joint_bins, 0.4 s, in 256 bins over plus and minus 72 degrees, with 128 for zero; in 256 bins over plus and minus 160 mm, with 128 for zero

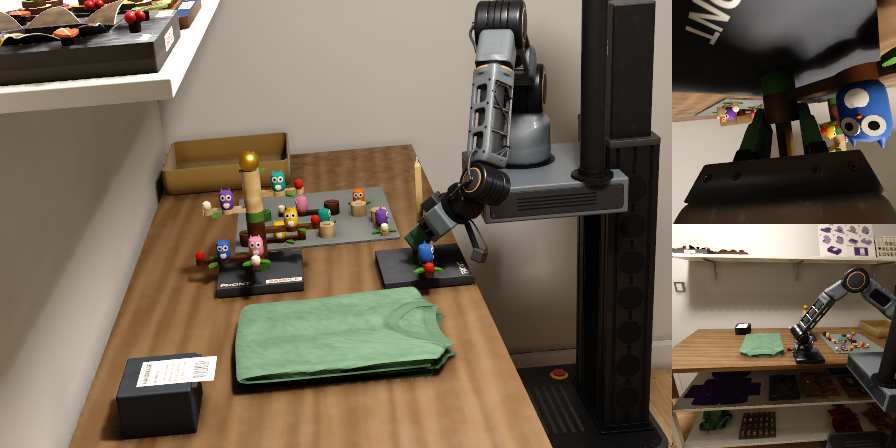R joints -70 47 98 -55 64 142, 340 369 895, 63 -42 -66, 55 83 0, 34. Torso joints 524. Base. Camera 524 2159 1594, -1 -94 -34, -100 4 -8

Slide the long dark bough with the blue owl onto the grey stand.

128 128 128 128 128 128 126 128 128 128 128
